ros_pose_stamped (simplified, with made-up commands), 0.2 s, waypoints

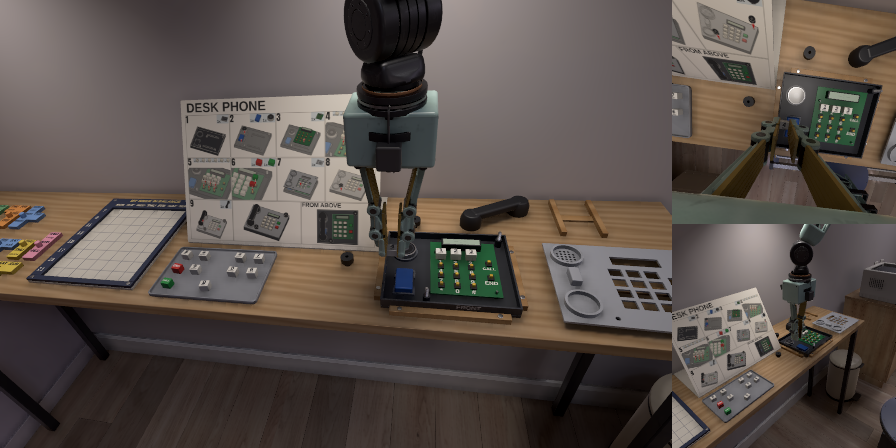R 523 -582 91, 2 0 -100, -100 1 -2, 17. Camera 480 -83 520, 21 -77 -61, -98 -18 -11
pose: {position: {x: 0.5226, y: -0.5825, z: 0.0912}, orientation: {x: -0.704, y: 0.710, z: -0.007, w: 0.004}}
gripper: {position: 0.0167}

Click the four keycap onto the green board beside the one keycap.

pose: {position: {x: 0.4693, y: -0.5941, z: 0.0892}, orientation: {x: -0.706, y: 0.709, z: 0.001, w: -0.001}}
gripper: {position: 0.0000}
